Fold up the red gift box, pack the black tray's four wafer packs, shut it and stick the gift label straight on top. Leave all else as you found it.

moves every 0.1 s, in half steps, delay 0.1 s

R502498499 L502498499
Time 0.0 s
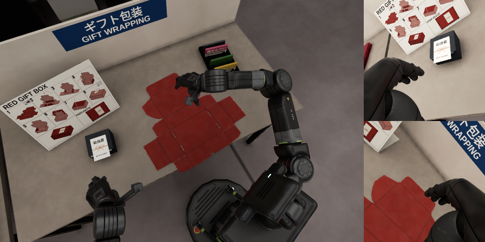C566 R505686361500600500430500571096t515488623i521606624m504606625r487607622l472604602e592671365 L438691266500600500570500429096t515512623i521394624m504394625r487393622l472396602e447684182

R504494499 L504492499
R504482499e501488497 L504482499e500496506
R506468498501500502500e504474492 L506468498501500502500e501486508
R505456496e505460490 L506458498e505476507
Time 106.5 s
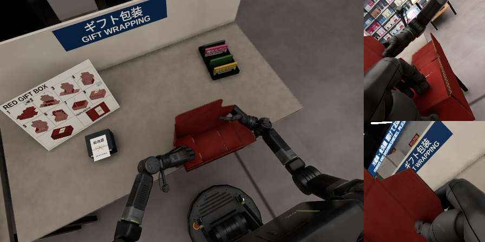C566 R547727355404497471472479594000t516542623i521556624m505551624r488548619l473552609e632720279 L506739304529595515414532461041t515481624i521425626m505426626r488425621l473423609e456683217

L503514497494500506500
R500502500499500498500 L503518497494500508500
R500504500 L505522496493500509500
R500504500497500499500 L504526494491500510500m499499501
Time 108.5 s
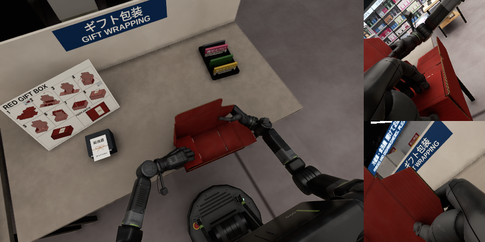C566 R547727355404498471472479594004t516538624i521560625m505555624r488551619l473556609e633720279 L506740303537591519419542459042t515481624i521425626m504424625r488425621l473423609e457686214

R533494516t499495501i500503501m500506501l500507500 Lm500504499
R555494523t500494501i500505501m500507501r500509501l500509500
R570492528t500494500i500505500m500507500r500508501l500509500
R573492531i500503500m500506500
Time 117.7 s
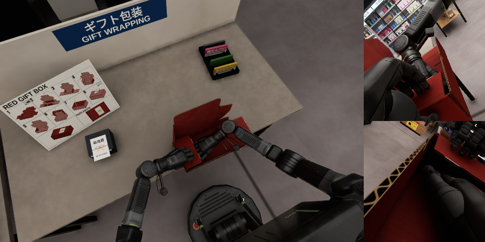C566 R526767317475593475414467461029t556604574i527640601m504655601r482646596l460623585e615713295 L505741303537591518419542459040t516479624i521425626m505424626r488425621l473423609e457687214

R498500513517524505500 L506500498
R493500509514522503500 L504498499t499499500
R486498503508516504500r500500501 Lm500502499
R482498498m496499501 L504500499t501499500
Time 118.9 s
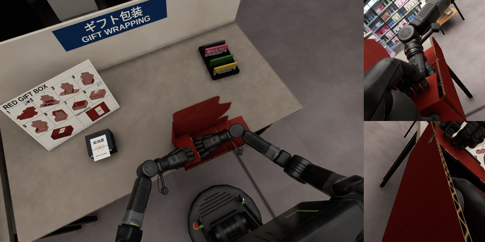C566 R531767323469595490410468472028t556604574i526640601m502653602r483645598l460623585e625716290 L506740303534593517417538458045t517483624i521423625m503422625r488422621l473420609e457686215

R565478538502490476500 L504496505492498513500t499506500i500495500m501492501r500494500l500497500
R556480533502490476500 L502498506492498513500i500496500l500497500
R538490523500492483500 L502498506494498513500t500503500m500495500r500497500l500497500e492482520
R521502512499496490500 L504496505496500512500l500498500
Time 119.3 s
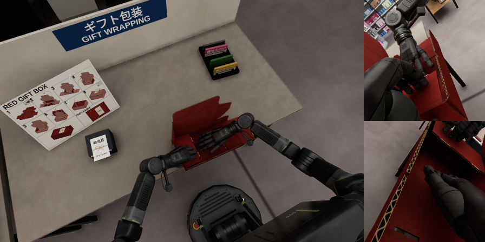C566 R547763332486599490408484465028t556604574i526640601m504653602r483645598l460623585e632711299 L506740304523597511415526455059t515489624i521417625m505414626r488416621l473415609e455682219

R508512504501498496500 L503496503496500508500
R502516499 Lm499501500
Lm499502500
R501504497i500503496
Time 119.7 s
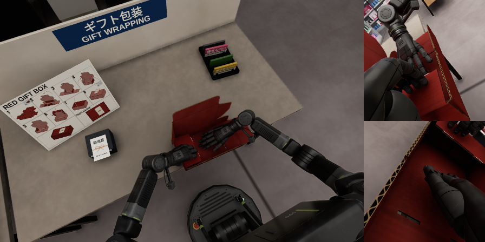C566 R548765333489599490408486464029t556604574i526641600m504654601r483645598l460623585e631711299 L506740305519598509414521454061t515490624i521416625m504412625r488415621l473414609e454680220

Lm500503500
Ri501503495
Ri501503495m500498502 L501500497m500503500
Ri501503495 L501504497498500505500m500503499
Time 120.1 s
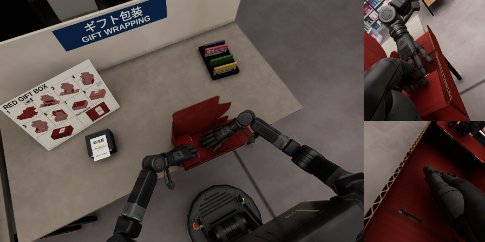C566 R548766333488599490408485464030t556604574i526642599m504655601r483645597l460623585e631711299 L506740305519598509414521454060t515490624i521416625m504414625r488415621l473414609e454680220

Ri501503495 L501508497493500511500
Ri500500499m500497503r500500499 L503510497493502511500m500503500
Ri500499500 L503510497493502511500
Ri500501499r500499500 L501510496493502511500m501503500
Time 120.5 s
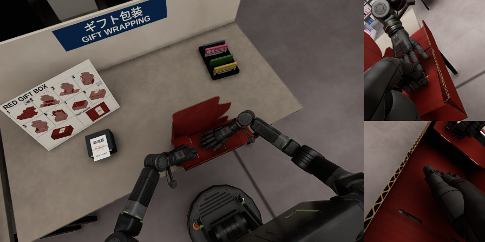C566 R548766333488599490408485464029t556604574i527641600m504654601r482645597l460623585e631711299 L506742304512599505412513454059t515490624i521416625m503416625r488415621l473414609e455679222

Ri500502497m500497504r500500501 L500512494494502508500
Ri500502497 L498512494496504506500
Ri500502497 L498510494496504506500
L498508494496504506500m500502501
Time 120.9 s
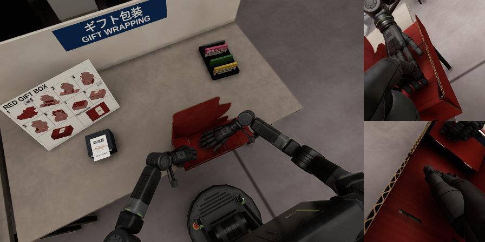C566 R548766333488599489408485464029t556604574i527642599m504654601r482645597l460623585e631711299 L506744304508600502411508455059t515490624i521416625m504416625r488415621l473414609e455679224

Ri500503496m501496504
Ri500503495m501496505
Ri500503495
Ri500503496m500496505 Lm501501500
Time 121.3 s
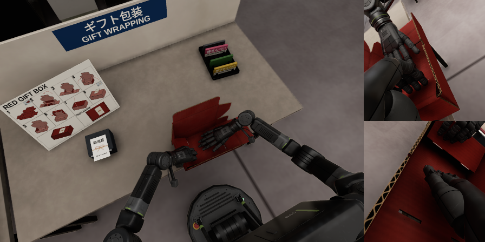C566 R548766333488599490408485464030t556604574i527642599m505654601r483645597l460623585e631711299 L505745303506600500410506456059t515490624i521416625m504417626r488415621l473414609e455679225

Rm500496504 L502502499498500501500t500496500i500504500m500501500r500504500l500504500
Ri500501498m500497503 L500508500494504502500t500493500m500502500r500507500l500506500
Rm500496504 L500514500491506505500t500493500
Ri500502497m500496505 L499518498489506506500t500495500m500502500r500503500
Ri500502497 L499522496491504503500t500494500i500504500m500505500l499504500
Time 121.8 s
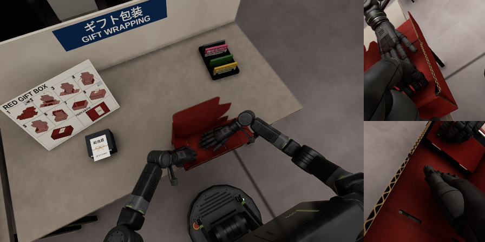C566 R548766333488599490408485464029t556604574i526642600m505654601r483645597l460623585e631711299 L505747303505600497409503458051t515484624i521420625m504418625r488421621l473419609e456680227

Rm500495505 L502522493491504503500t500495499l499504500
Ri501502496 L501520491491502503500t500495499i500504499m500505499l500505500
Rm500496504 L500516494491500503500t500496499i500505499m500504499l500504500
Ri501503495m500496505 L500512494491500505500t500497500i500504500m500504500l500504500
